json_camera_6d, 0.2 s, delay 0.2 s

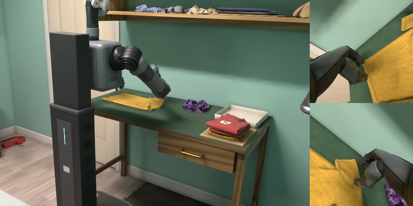R 29 -76 2210, 3 93 38, 51 -34 79, 45, tips 17 16 124, 26 77 125, 6 77 125, -15 77 121. L -271 -112 2322, 2 93 37, -56 32 -77, 34, tips 17 -22 123, 26 -72 124, 6 -73 124, -15 -73 121. Base. Camera 637, 3 -96 -29
{"right": {"position": [0.029, -0.076, 2.210], "rotation": [-0.858, -0.173, 0.483, 0.512, -0.336, 0.790], "gripper": 0.045, "thumb": [0.017, 0.016, 0.124], "index": [0.026, 0.077, 0.125], "middle": [0.006, 0.077, 0.125], "ring": [-0.015, 0.077, 0.121]}, "left": {"position": [-0.271, -0.112, 2.322], "rotation": [0.829, 0.190, -0.525, -0.558, 0.320, -0.765], "gripper": 0.034, "thumb": [0.017, -0.022, 0.123], "index": [0.026, -0.072, 0.124], "middle": [0.006, -0.073, 0.124], "ring": [-0.015, -0.073, 0.121]}, "base": [0.000, 0.000, 0.000]}

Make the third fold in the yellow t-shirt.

{"right": {"position": [0.028, -0.081, 2.212], "rotation": [-0.880, -0.169, 0.443, 0.475, -0.330, 0.816], "gripper": 0.045, "thumb": [0.017, 0.016, 0.124], "index": [0.027, 0.077, 0.125], "middle": [0.006, 0.077, 0.125], "ring": [-0.016, 0.077, 0.121]}, "left": {"position": [-0.267, -0.116, 2.325], "rotation": [0.830, 0.192, -0.523, -0.557, 0.313, -0.769], "gripper": 0.035, "thumb": [0.017, -0.021, 0.123], "index": [0.026, -0.073, 0.124], "middle": [0.006, -0.072, 0.124], "ring": [-0.015, -0.073, 0.121]}, "base": [0.000, 0.000, 0.000]}
